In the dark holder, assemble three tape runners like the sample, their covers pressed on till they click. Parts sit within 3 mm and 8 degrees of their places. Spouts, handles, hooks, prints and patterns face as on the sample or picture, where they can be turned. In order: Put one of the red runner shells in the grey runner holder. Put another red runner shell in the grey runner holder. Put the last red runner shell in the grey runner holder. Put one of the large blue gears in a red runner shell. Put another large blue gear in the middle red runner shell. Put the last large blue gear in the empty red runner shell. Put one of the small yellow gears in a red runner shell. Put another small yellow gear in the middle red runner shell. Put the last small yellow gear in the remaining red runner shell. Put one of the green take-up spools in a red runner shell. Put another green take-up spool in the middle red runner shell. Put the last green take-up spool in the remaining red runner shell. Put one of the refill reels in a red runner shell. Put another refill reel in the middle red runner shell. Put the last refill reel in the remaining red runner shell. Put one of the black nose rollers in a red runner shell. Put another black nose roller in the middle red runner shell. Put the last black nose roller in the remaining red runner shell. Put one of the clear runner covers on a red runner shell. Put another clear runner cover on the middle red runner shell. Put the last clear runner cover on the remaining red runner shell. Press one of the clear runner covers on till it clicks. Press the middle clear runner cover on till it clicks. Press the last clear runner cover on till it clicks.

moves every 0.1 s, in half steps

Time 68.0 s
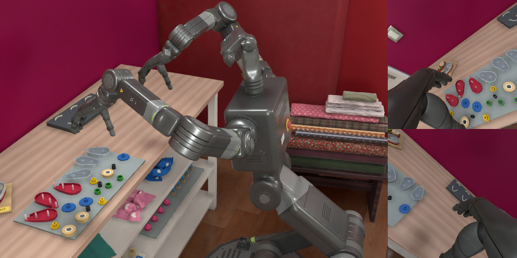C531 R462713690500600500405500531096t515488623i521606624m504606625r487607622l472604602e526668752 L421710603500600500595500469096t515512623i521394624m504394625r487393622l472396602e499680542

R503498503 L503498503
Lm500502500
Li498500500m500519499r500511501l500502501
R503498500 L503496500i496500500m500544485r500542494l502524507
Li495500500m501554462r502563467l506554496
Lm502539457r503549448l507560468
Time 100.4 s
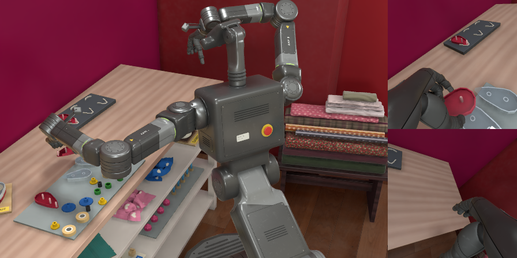C531 R499713759500600500455500589096t515488623i521606624m504606625r487607622l472604602e588667757 L381763663531591526565499424031t515485624i515422625m506456567r490458559l478460554e439722580

L494498573500458500500
L494496573500458500500
L494496573500460500500
L494498573500460500500e465486530
L494498573500458500500
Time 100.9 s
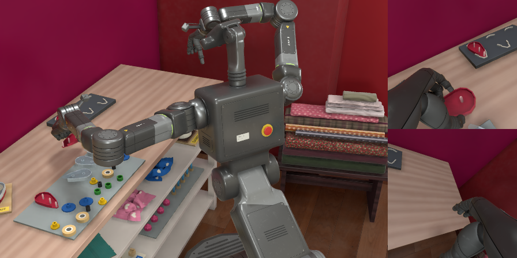C531 R499713759500600500455500589096t515488623i521606624m504606625r487607622l472604602e588667757 L379763681520592534587499451031t515485624i515422625m506456567r490458559l478460554e433715586

L494498575501458501500
L494498575501458501500
L493498574501458501500
L493496574500458500500
L494496573500458500500
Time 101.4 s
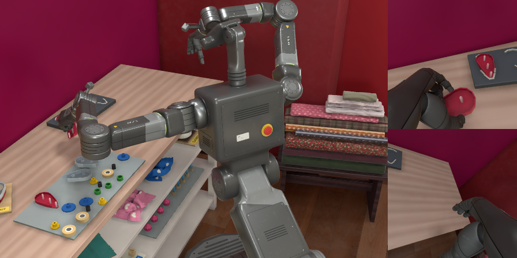C531 R499713759500600500455500589096t515488623i521606624m504606625r487607622l472604602e588667757 L377763700507592540599500485031t515485624i515422625m506456567r490458559l478460554e420719601

L494496573501458501500
L494498573501458501500
L496498574500458500500
L496498574500458500500
L496498574500460500500
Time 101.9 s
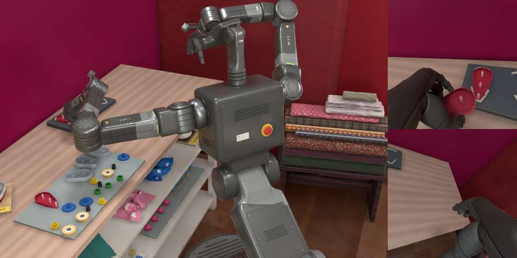C531 R499713759500600500455500589096t515488623i521606624m504606625r487607622l472604602e588667757 L374763719492591540598499521031t515485624i515422625m506456567r490458559l478460554e408727627

L494496573499460501500
L496496574499458501500e490514625
L496496574500458500500
L494496575501460501500
L496498574500460500500
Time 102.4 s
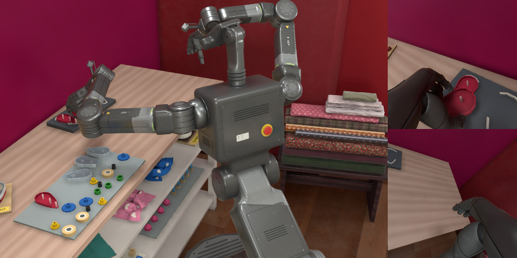C531 R499713759500600500455500589096t515488623i521606624m504606625r487607622l472604602e588667757 L372763738479592534584499554031t515485624i515422625m506456567r490458559l478460554e407732658

L496498574499460501500
L496502574499460501500
L496508574500460503500t501494499m500499499
L494514567501460501500
L494516554501462501500
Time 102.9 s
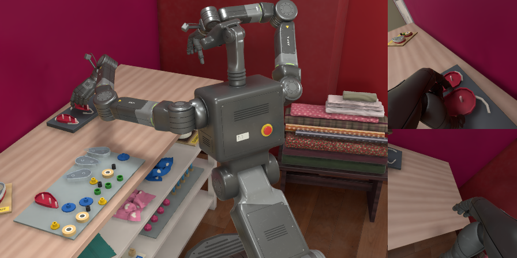C531 R499713759500600500455500589096t515488623i521606624m504606625r487607622l472604602e588667757 L370766757468592524560500580031t515485624i515422625m506456566r490458559l478460554e418732690

L498512538501468501500
L500510521500478503500
L500504508499488501500
L500502500
hold
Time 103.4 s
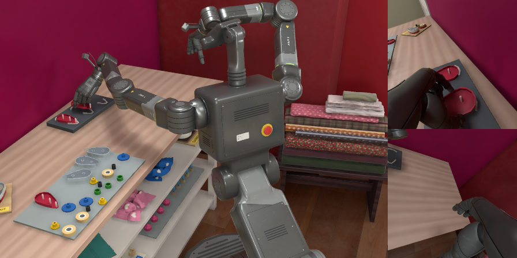C531 R499713759500600500455500589096t515488623i521606624m504606625r487607622l472604602e588667757 L369768762464592518545501589031t515485624i515422625m506455566r490458559l478460554e430729705

L501498496501500501500
L503498497
hold
hold
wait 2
L504496496
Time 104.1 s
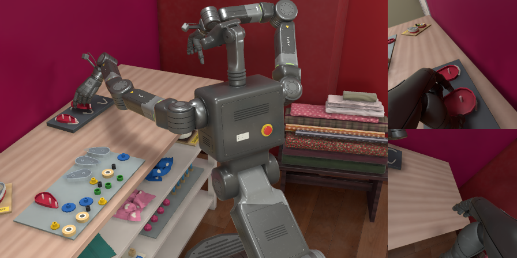C531 R499713759500600500455500589096t515488623i521606624m504606625r487607622l472604602e588667757 L369768762463591518545500589031t515485624i515422625m506455566r490458559l478460554e429729704

hold
hold
hold
L501504499502500504500
L503510500505500510500
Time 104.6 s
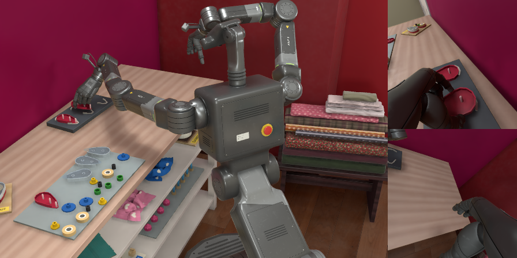C531 R499713759500600500455500589096t515488623i521606624m504606625r487607622l472604602e588667757 L369769762462591519545500589031t515485624i515422625m506455566r490458559l478460554e429730703

L501514499506498511500
L501510499506498511500
L503508500
L504506498502500504500
L507502495
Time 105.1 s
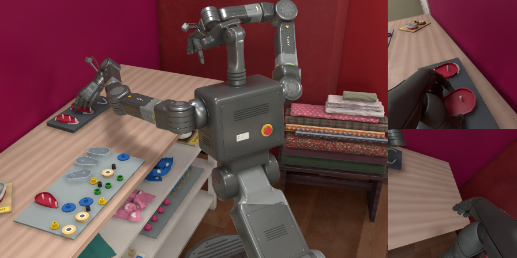C531 R499713759500600500455500589096t515488623i521606624m504606625r487607622l472604602e588667757 L369772762456587522544500590031t515485624i515422625m506455566r490458559l478460554e427734701

L508500494500500500500
L507500495498500496500
L507500498497500492500
L503500500495500490500
L501502501495500490500
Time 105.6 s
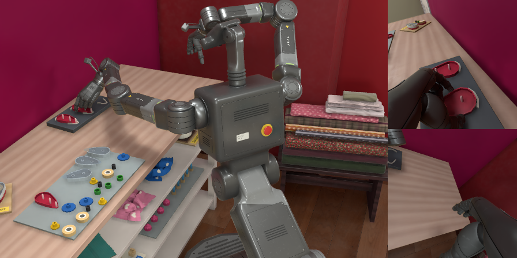C531 R499713759500600500455500589096t515488623i521606624m504606625r487607622l472604602e588667757 L369773762461590519544500590031t516485624i515421626m506455566r490458559l478460554e427733701

hold
L503498500498500496500
L501498499
hold
hold
Lt500497500i500505499
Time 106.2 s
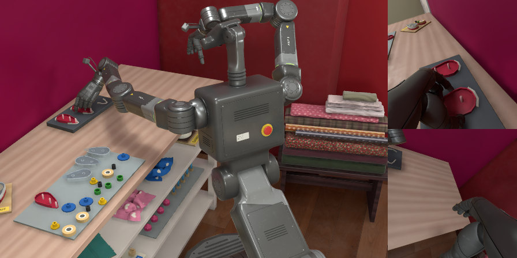C531 R499713759500600500455500589096t515488623i521606624m504606625r487607622l472604602e588667757 L369774762463591518544500590031t515485624i515421626m506455566r490458559l478460554e429732704

Lt500499500i500502500
Lt500501500i500499500
Lt500501500i500498500
Lt500502500i500498500
Lt500502500i500498500
Lt500504500i500497500
Lt500504500i500498500
Lt500504500
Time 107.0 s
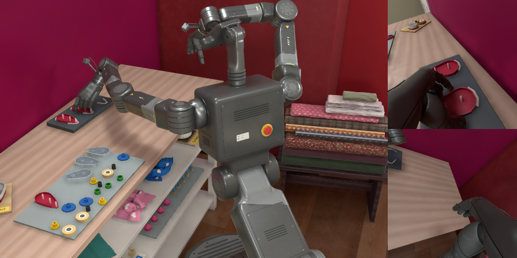C531 R499713759500600500455500589096t515488623i521606624m504606625r487607622l472604602e588667757 L370774762463591518544500590039t515490624i515417625m506455566r490458559l478460554e429732704

hold
L501494499
L501486499
L503476497t500502500i500497500m500500502r500500501l500500501
L503464497500502500500m500501505r500502503l500500503
L503456494500504500500m500501505r500502504
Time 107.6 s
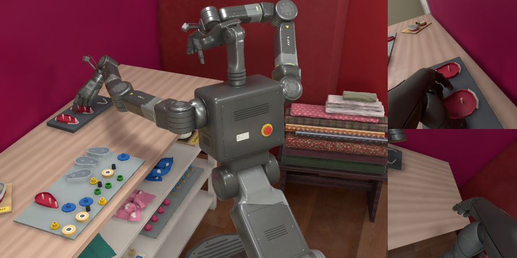C531 R499713759500600500455500589096t515488623i521606624m504606625r487607622l472604602e588667757 L369770762463591518545500589042t515493624i515414625m506456568r490459560l478460555e429731703

L501454487499512499500m500501505r500502503l500500503e475478474
L500460476498520496500m500500503r500500502
L500474455497530495500m500500502r500500502
L501488439495536493500r500500502l501500501
L500496428494540492500m500500501r500500502
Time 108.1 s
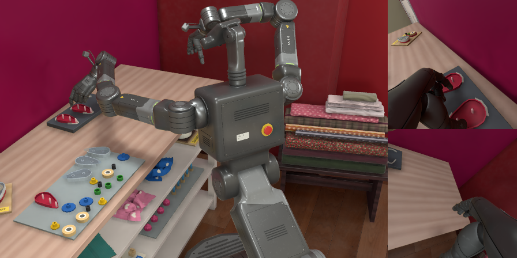C531 R499713759500600500455500589096t515488623i521606624m504606625r487607622l472604602e588667757 L369763754470593523561500579043t515493624i515414625m506457574r490461564l478460558e417730687

L502496426495540493500
L503496425494540495500r500499501l500501501
L503496425494540495500
L501498423491540495500
L501496423493540496500
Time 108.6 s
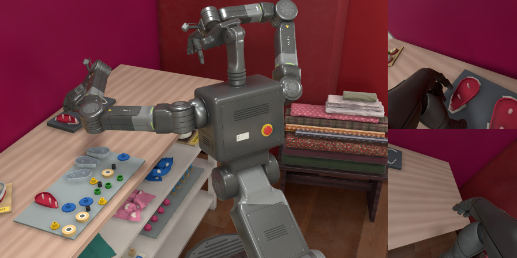C531 R499713759500600500455500589096t515488623i521606624m504606625r487607622l472604602e588667757 L369763735484595526585500553043t515493624i515414625m506457574r490460566l479461559e407731659

L503496425493540496500
L502496426493540496500
L502496426493540496500
L502496426493538496500
L503496425491538498500
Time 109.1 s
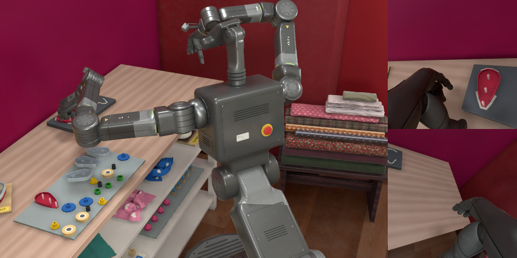C531 R499713759500600500455500589096t515488623i521606624m504606625r487607622l472604602e588667757 L370763716495597523598500521043t515493624i515414625m506457574r490460566l479461559e407728632

L501496423491540498500
L502496426492540500500
L502496426492540500500
L503496425492540500500
L503496425492538500500e542480420
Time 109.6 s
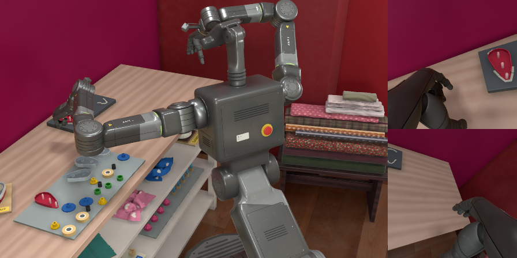C531 R499713759500600500455500589096t515488623i521606624m504606625r487607622l472604602e588667757 L370763697502599516599500485043t515493624i515414625m506457574r490460566l479461559e415721609

L504496426493540502500
L503496428493540502500
L502498426493540502500
L502498426492540503500
L503498425493540505500
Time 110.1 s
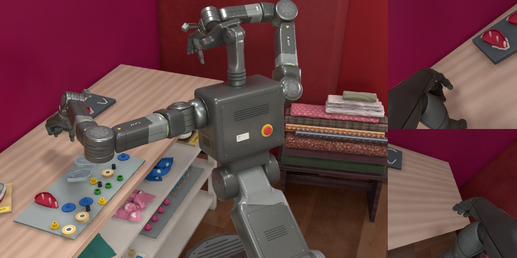C531 R499713759500600500455500589096t515488623i521606624m504606625r487607622l472604602e588667757 L370763678505600508588500452043t515493624i515414625m506457574r490460566l479461559e426717592

L503498425493540505500
L504496426493540505500
L504496426493540505500
L504496426495540506500e536514468
L503498428493540507500
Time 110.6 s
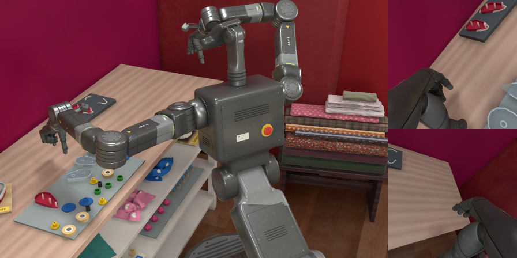C531 R499713759500600500455500589096t515488623i521606624m504606625r487607622l472604602e588667757 L370762659502600502567500426043t515493624i515414625m506457574r490460566l479461559e438716582

L504498426493540507500
L503498425495540506500
L503498425496542507500
L503498428496542507500
L504498426496540507500
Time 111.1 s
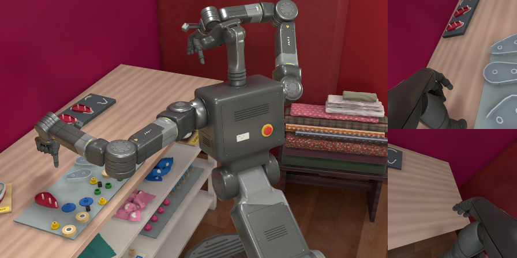C531 R499713759500600500455500589096t515488623i521606624m504606625r487607622l472604602e588667757 L371762640495600499537500407043t515493624i515414625m506457574r490460566l479461559e444721577

L504498426496540507500
L504498426498540509500
L504498426498540509500
L504500426498540509500
L503500428498540509500
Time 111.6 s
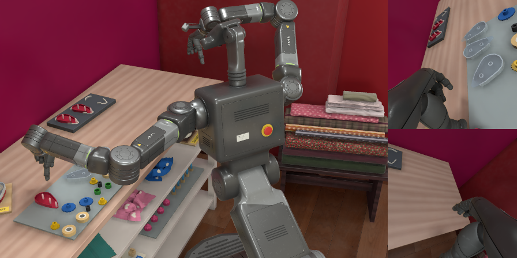C531 R499713759500600500455500589096t515488623i521606624m504606625r487607622l472604602e588667757 L371763620488599500503500400043t515493624i515414625m506457574r490460566l479461559e447725575

L502506426500540508500
L502512429500540508500
L504518439500538508500
L504518450499536507500
L504514469500528506500
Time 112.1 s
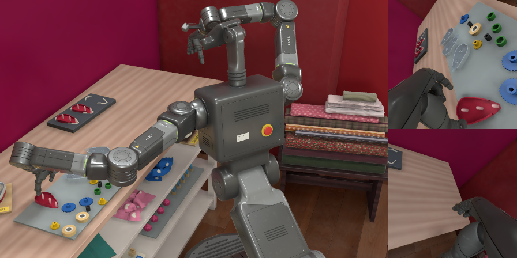C531 R499713759500600500455500589096t515488623i521606624m504606625r487607622l472604602e588667757 L371766604482598507469501405043t515493624i515414625m506457574r490460566l479461559e444727577

L501510484500518503500
hold
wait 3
L501498501
L500498503
hold
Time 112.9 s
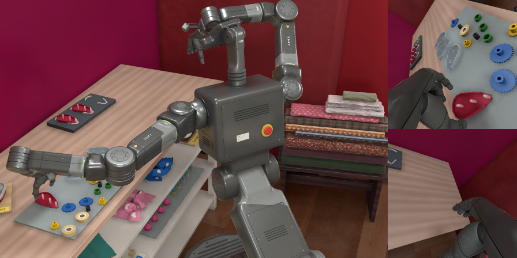C531 R499713759500600500455500589096t515488623i521606624m504606625r487607622l472604602e588667757 L371768602481598508462500407043t515493624i515414625m506457574r490460566l479461559e443727578

L499498504
L500498503
hold
hold
L503506503
L503514503
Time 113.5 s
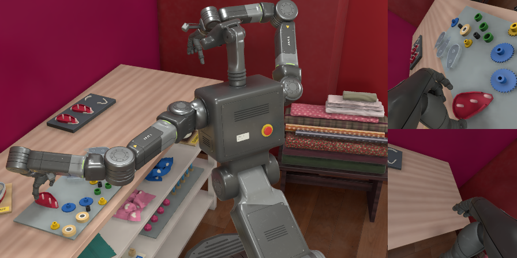C531 R499713759500600500455500589096t515488623i521606624m504606625r487607622l472604602e588667757 L371768602481598508462500407043t515493624i515414625m506457574r490460566l479461559e443727578

L501522501
L501526501
L501526501
L501522501
L501516501
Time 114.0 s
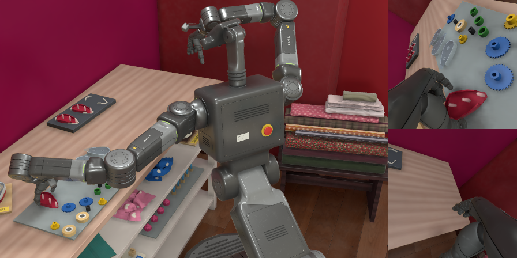C531 R499713759500600500455500589096t515488623i521606624m504606625r487607622l472604602e588667757 L371775602481598508462500407043t515493624i515414625m506457574r490460566l479461559e443730578

L501508501
L501502501
hold
Lt500497500i500502500
Lt500495500i500505500
Lt500495500
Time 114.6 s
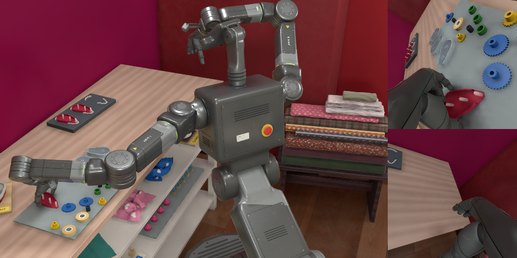C531 R499713759500600500455500589096t515488623i521606624m504606625r487607622l472604602e588667757 L371776602481598508462500407039t515491624i515416625m506457574r490460566l479461559e443730578

Lt500495500i500505500
Li500505500
Lt500501500i500501500
Lt500496500i500504500m500500499r500500499
Lt500494500i500505500m500500497r500500497l501500497
Lt500493500i500506500
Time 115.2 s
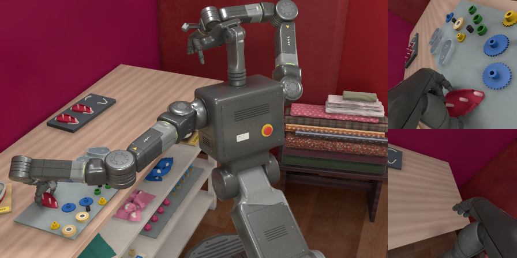C531 R499713759500600500455500589096t515488623i521606624m504606625r487607622l472604602e588667757 L371776602481598508462500407034t515487624i515420626m506457572r490460564l479461558e443730578

L502488504m500500497r500500497
L502476504i500506499m500500497r500500497l500500498
L500462506i501506499m500500497
L501452511t500494499m500500497r500499498l500499498
L503450532500498500500
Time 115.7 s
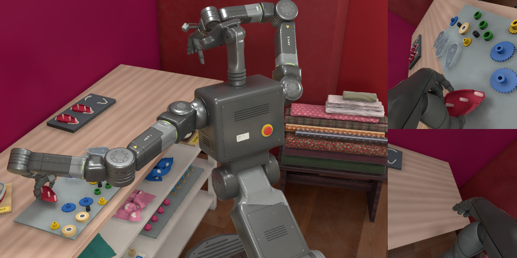C531 R499713759500600500455500589096t515488623i521606624m504606625r487607622l472604602e588667757 L371769603481598508462500407033t515487624i515421625m506457568r491459560l479460554e443728578

L504454555
L506466583500496500500t500494500m500499499r499499499l500499499
L506480604
L506490616500496500500
L507496619
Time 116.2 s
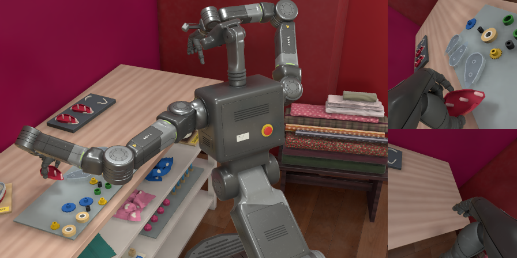C531 R499713759500600500455500589096t515488623i521606624m504606625r487607622l472604602e588667757 L372763627481598507465500406033t515487624i515421625m506456566r490458559l478459553e441727579

L508498620500496500500
L507498619
L507498619501496501500
L507498621
L508498620501498501500
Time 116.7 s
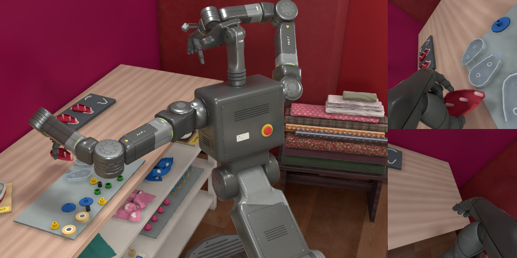C531 R499713759500600500455500589096t515488623i521606624m504606625r487607622l472604602e588667757 L374763657481598506468500405033t515486624i515421625m506456566r490458559l478459553e433725585

L508498620500498500500
L507498619500496500500e450498552
L507496619e451498558
L507496619501496501500e450500562
L508496620
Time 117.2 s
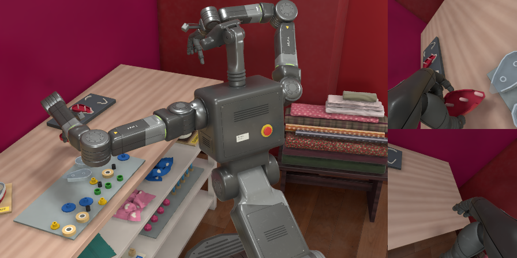C531 R499713759500600500455500589096t515488623i521606624m504606625r487607622l472604602e588668757 L375763687481598506470499404033t515486624i515421625m506456566r490458559l478459553e421724599

L508494617501496501500
L509500616
L507498619501496501500
L508496620
L508498617501496501500
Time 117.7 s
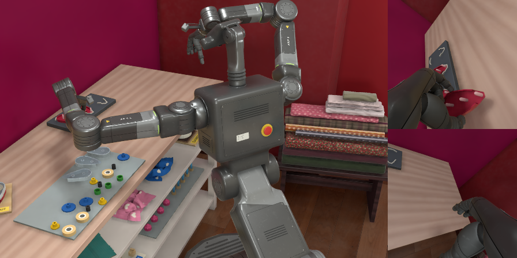C531 R499713759500600500455500589096t515488623i521606624m504606625r487607622l472604602e588667757 L377763717480598505473500404033t515486624i515421625m506456566r490458559l478459553e410723621

L509496616
L508496617501496501500
L508496617e486492608
L508498617500496500500e495490611
L508494617e502490615
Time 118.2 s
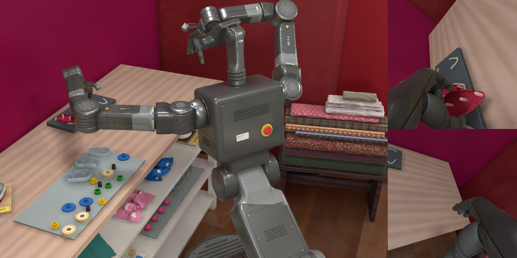C531 R499713759500600500455500589096t515488623i521606624m504606625r487607622l472604602e588667757 L378763748481598504476500403033t515486624i515421625m506456566r490458559l478459553e406722647

L508498617501496501500
L508500617
L509504616501496501500
L508510611
L505516596500498503500
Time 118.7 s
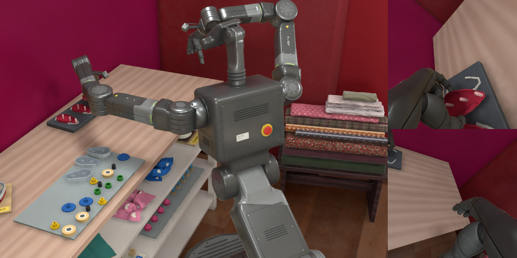C531 R499713759500600500455500589096t515488623i521606624m504606625r487607622l472604602e588667757 L380765777481598504478500402033t515486624i515421625m506456566r490458559l478459553e412722679

L506516578500498503500
L505514548
L504508522501498501500
L500504506
hold
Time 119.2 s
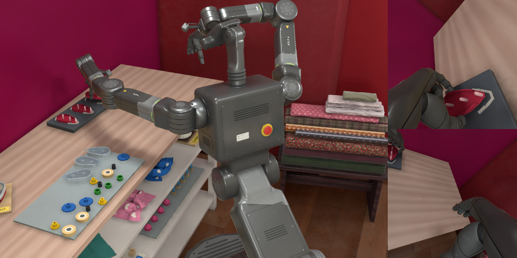C531 R499713759500600500455500589096t515488623i521606624m504606625r487607622l472604602e588667757 L380769786480598504480500402033t515486624i515421625m506456566r490458559l478459553e421723694

Lt501494500
L504496498
hold
hold
L501502499503500503500
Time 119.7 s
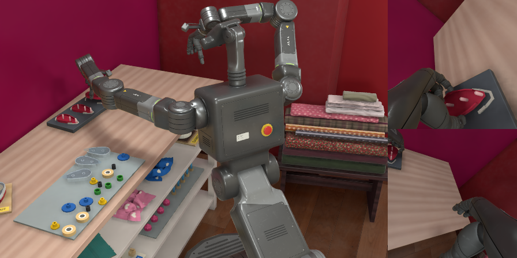C531 R499713759500600500455500589096t515488623i521606624m504606625r487607622l472604602e588667757 L380769786480598504480500402033t516486625i515421625m506456566r490458559l478459553e420724694

L500510500503502505500
L500512500505502507500
L503506500505502507500
L504504498503502505500
L505506497
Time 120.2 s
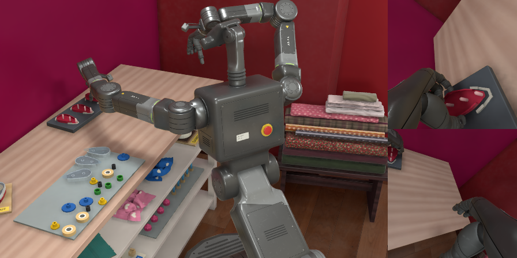C531 R499713759500600500455500589096t515488623i521606624m504606625r487607622l472604602e588667757 L380771787475597508478502402033t516486625i515421625m506456566r490458559l478459553e418725691

L508504497
L510502495e497496495
L508500497498500496500
L503498497498500493500
L503502500495500490500
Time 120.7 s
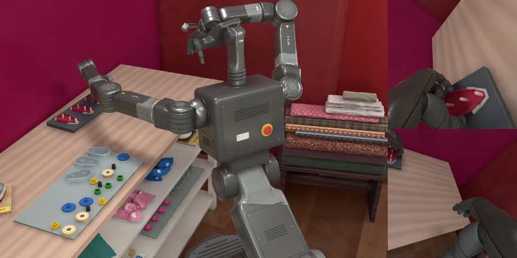C531 R499713759500600500455500589096t515488623i521606624m504606625r487607622l472604602e588667757 L381773786478597507478502402033t516486625i515421625m506456566r490458559l478459553e418725691

L501502501494500492500
L501502501495500493500
L501498499498500496500
L503498497
hold
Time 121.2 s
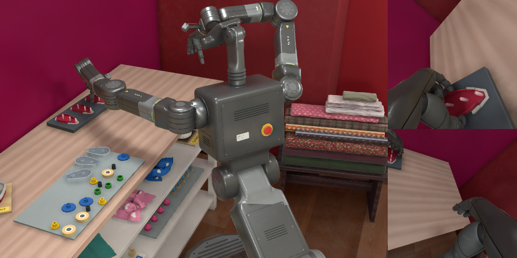C531 R499713759500600500455500589096t515488623i521606624m504606625r487607622l472604602e588667757 L381774786483598504478500402033t516486625i515421625m506456566r490458559l478459553e422725696

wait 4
L504496496
hold
hold
hold
Lt500496499i500504500
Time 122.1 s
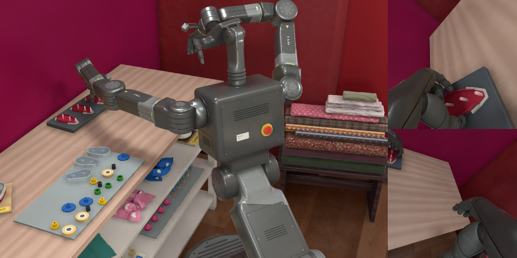C531 R499713759500600500455500589096t515488623i521606624m504606625r487607622l472604602e588667757 L381774786483598504478500402033t516486625i515421625m506456566r490458559l478459553e422725695

Lt500499500i500501500
Lt500501500i500499500
Lt500501500i500499500
Lt500502500i500498500
Lt500503500i500498500
Lt500503500i500497500
Lm500501503r500500502l500500502
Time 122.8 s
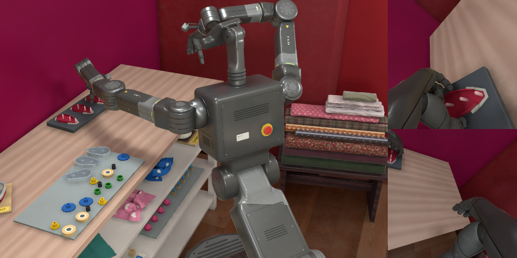C531 R499713759500600500455500589096t515488623i521606624m504606625r487607622l472604602e588667757 L381774786483598504478500402039t515490625i515417625m506456566r490458559l478459554e422725695

Lm500501505r500502503l501502503
L504488498m500500506r500502503
L504476498t500498500i500503500m500500505r500501505l501501504
L503462497t500492500i500508500
L505454494t500489500i500512500
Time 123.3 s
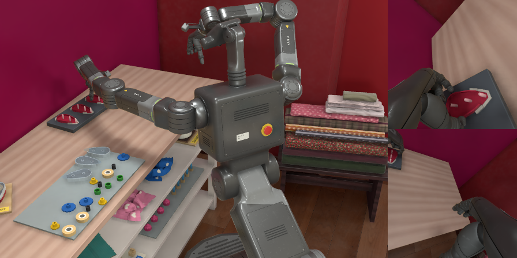C531 R499713759500600500455500589096t515488623i521606624m504606625r487607622l472604602e588667757 L381769786483598504478500402032t515486625i515421625m506457574r490460566l479461559e421724695

L510454482499500499500t500490500i500512500l500500501
L517462467500502497500t500490500i500511500
L524476443500504497500t500491500i500505500
L533488422498504496500t500496500i500504500e449496395
L540496404498504496500t500500499e451496384
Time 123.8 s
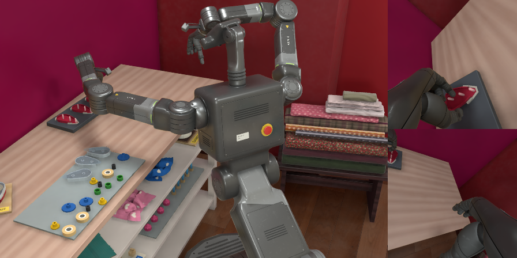C531 R499713759500600500455500589096t515488623i521606624m504606625r487607622l472604602e588667757 L386763773485599504476500403014t515474625i515433626m506457574r490460566l479461560e412721679

L545496396500504494500t500496499i501507499m500500499r500499498l500500499e461498379
L547496394500504494500t500498500i500501500m500500501r500499500l501500500e472502384
L547496394497504495500m500500501
L547500394497506495500i499497500r500500501l500500501
L547498394497506495500
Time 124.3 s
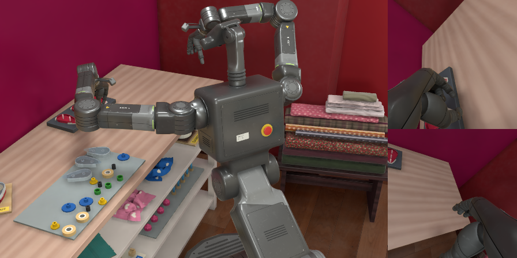C531 R499713759500600500455500589096t515488623i521606624m504606625r487607622l472604602e588667757 L397763746488599504472500404011t515472624i515435625m506457575r490459566l479461560e406721649

L545498396498504493500
L547498394498504496500
L547498394498504496500
L545496393497504495500
L545498393497504495500
